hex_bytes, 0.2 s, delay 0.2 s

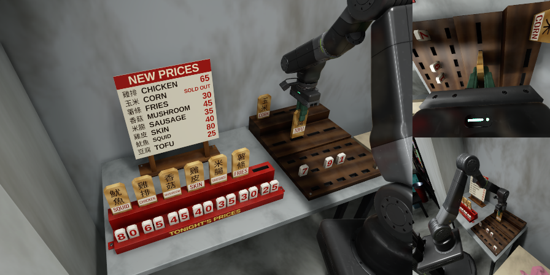R 328 578 859, 0 100 0, -33 0 94, 11. Base. Camera 685, -3 61 79, 100 5 0

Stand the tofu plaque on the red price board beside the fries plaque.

95F73C757800800800FF9800800800
